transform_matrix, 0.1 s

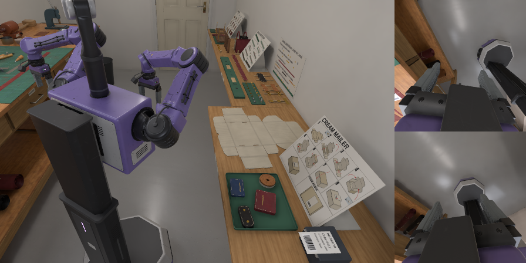R 415 85 218, 0 0 -100, 0 -100 0, 94. L 185 596 238, 0 0 -100, 0 -100 0, 94. Base. Camera -449 -645 841, 71 37 -60, 49 -87 5
right matrix: 1.000 -0.001 0.001 0.415 -0.001 -1.000 0.001 0.085 0.001 -0.001 -1.000 0.218; gripper: 0.094
left matrix: 1.000 0.000 0.001 0.185 0.000 -1.000 -0.001 0.596 0.001 0.001 -1.000 0.238; gripper: 0.094
base: 0.000 0.000 0.000

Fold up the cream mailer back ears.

right matrix: 1.000 -0.002 0.001 0.415 -0.002 -1.000 0.002 0.084 0.001 -0.002 -1.000 0.218
left matrix: 1.000 0.000 0.000 0.186 0.000 -1.000 0.001 0.595 0.000 -0.001 -1.000 0.238
base: 0.003 0.000 0.003
